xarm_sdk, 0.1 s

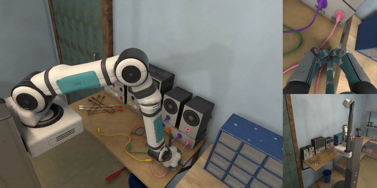R 530 -372 32, 67 -11 -74, -37 -90 -21, 16, tips 0 -16 146, 15 -5 146, 9 13 147, -9 13 147, -15 -5 147. Base. Camera -96 -623 853, 63 55 -55, 69 -72 7
arm.set_servo_cartesian([530.3, -371.9, 32.0, -164.2, -40.1, -32.9])
arm.set_gripper_position(85)
arm.move_thumb(0.0, -15.9, 146.2)
arm.move_index(14.8, -4.9, 146.5)
arm.move_middle(9.3, 13.0, 146.5)
arm.move_ring(-9.1, 12.8, 146.5)
arm.move_little(-15.0, -5.2, 146.7)
base.move(0.0, 0.0, 0.0)

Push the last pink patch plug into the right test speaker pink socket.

arm.set_servo_cartesian([530.3, -372.2, 24.3, -164.2, -40.2, -32.9])
arm.move_index(14.5, -5.1, 146.8)
arm.move_middle(8.7, 12.7, 146.8)
arm.move_ring(-9.0, 12.4, 146.4)
arm.move_little(-15.4, -5.1, 146.5)
